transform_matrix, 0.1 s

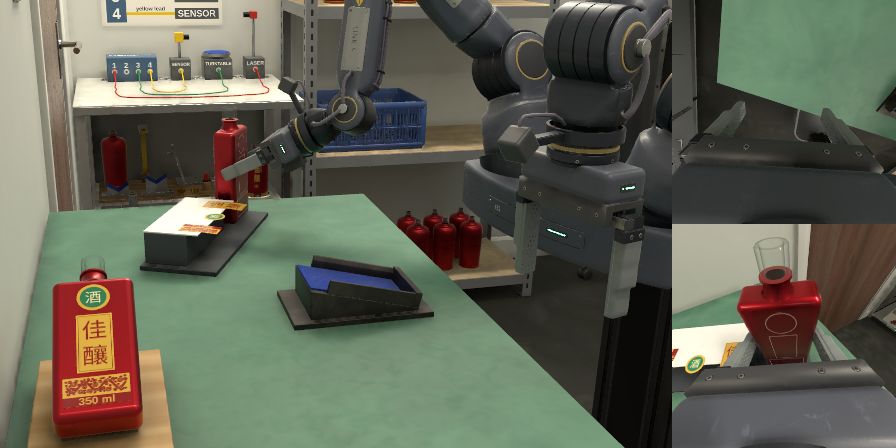R 511 -372 922, 68 -57 -47, -65 -76 -1, 80. L 495 394 988, 0 0 -100, 0 -100 0, 110. Base. Camera 1059 929 1291, -47 -82 -32, -87 49 2
right matrix: 0.353 -0.646 0.677 0.511 -0.305 -0.763 -0.570 -0.372 0.885 -0.005 -0.466 0.922; gripper: 0.080
left matrix: 1.000 0.000 -0.002 0.495 0.000 -1.000 0.000 0.394 -0.002 0.000 -1.000 0.988; gripper: 0.110
base: 0.000 0.000 0.000

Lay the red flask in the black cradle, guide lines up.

right matrix: 0.350 -0.648 0.677 0.509 -0.302 -0.762 -0.573 -0.371 0.887 -0.004 -0.462 0.935; gripper: 0.070
